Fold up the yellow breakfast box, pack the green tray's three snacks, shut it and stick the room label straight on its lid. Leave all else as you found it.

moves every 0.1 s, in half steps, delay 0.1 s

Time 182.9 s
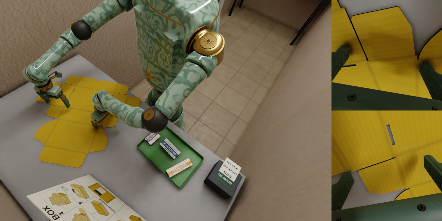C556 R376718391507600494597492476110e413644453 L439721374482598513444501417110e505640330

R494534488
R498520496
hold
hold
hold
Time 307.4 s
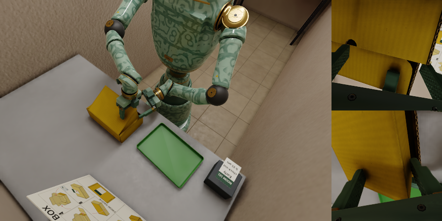C556 R473696369491599488562515577070e455635442 L479701380418520447553495415110e569650368

hold
hold
R510514510509500492500
R517522521517500485500
R516524518521500483500
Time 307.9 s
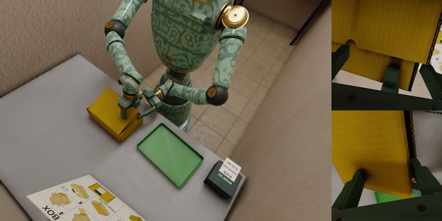C556 R474698371492599490563513577070e455636443 L479701380418520447553495415110e569650368

R510520510520500485500
R508518506518500486500
R505516507517498488500
R505512504
hold
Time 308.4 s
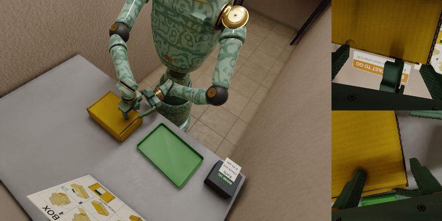C556 R477703374504600505563494578070e461637440 L479701380418520447553495415110e570650368

hold
R503470502 L504508498
R498440503501500496460 L504492498
R466440504495500493460 L504478498
R433462508489500491460 L509466502507500501460
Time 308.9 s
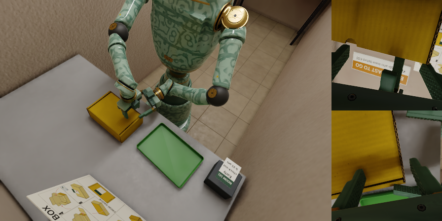C556 R477698374505600506562492578057e459635440 L479700380418523448553497415110e570649368

R414476512486502489471 L538464504506498499460e534480483
R412478512486502489500 L567466502504494498460e554482484
R416478510485500490500 L565472482507482495460e551490490
R416478510485500490500 L544474463510472490500e535496497
R413478513483500489500 L527472453513468487500e521498499
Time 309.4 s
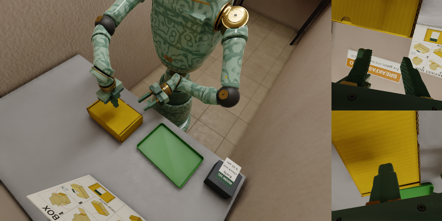C556 R456690376514599494563496578000e442634451 L490692379421527445558501418031e580645364

R417480511486500489500 L527472450511466486500e515496497
R448488508491500493500 L537478450508470483500e518494496
R483494502 L547482453502476481500e525490494
L565492457492488478500e542482492
L581498459481498472500e556470491
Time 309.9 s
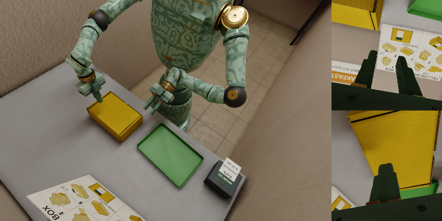C556 R440686378521596484563500578000e434634458 L499686366443542429577497436030e586643363

L588504463478504470500e565464492
L590506464478506470500e567464496
L593508463479504468500e567466499
R500500500 L593506463479504468500e566464504
L591504465478506470500e567464509
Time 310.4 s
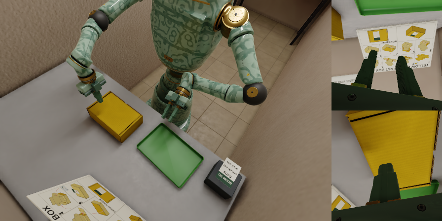C556 R441686378521596484563500578000e434634458 L521687356452543423570466438030e603634361

L591504465476506469500e566464514
L591506465478504470500e569472522
L591506465479504468500e572476529
L591506465479504468500e572478534
L591504465478506470500e569476539
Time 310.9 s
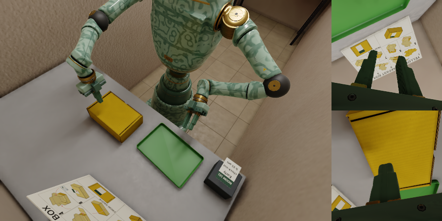C556 R441686378521597484563500578000e434634458 L545688347460539417553436444030e621625366

L591504465478506470500e563474540
L593504466478506470500e556474539
L591504465478504470500
L590504467479504468500
L590504467479506468500
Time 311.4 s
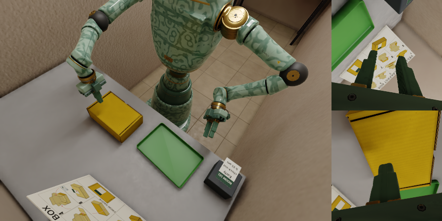C556 R441686378521597484563500578000e434635458 L567689339465533413532416455030e637619376

L591504465478506470500
L591504465478506470500
L590504467479504468500
L590504467479504468500
L584502467479504471500
